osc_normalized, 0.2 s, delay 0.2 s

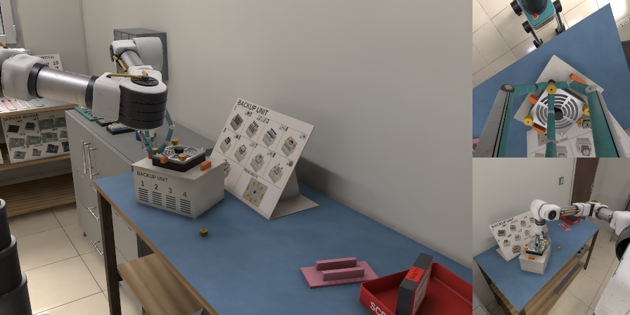R 473 -118 998, 0 0 -100, 86 51 0, 16, tips 0 -14 199, 13 7 198, -12 7 199. Base. Camera -37 -1368 1463, 51 79 -35, 84 -54 1

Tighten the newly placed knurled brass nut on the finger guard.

[-0.001, -0.002, -0.001, -0.002, 0.002, -0.715, 0.99, 0.000, 0.000, 0.000, 0.000, 0.000, 0.000, 0.000, 0.000, 0.000, 0.000, 0.000, 0.000]
